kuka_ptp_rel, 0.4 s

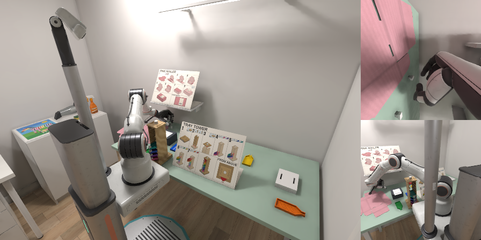R joints -47 60 69 -93 59 38, 721 400 845, 36 -66 -66, 87 49 0, 15, tips 24 41 155, 24 93 157, 9 62 105, -14 57 94, -31 55 85. Torso joints 527. Base. Camera -292 -650 1561, 66 62 -42, 66 -75 -5

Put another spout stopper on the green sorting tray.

PTP_REL {A1 -0.30, A2 3.03, A3 -3.18, A4 0.64, A5 2.02, A6 0.08}
GRIP(12.1)
SET_thumb({thumb_x 0.4, thumb_y 2.0, thumb_z -0.5})
SET_index({index_x 0.4, index_y -2.1, index_z -0.5})
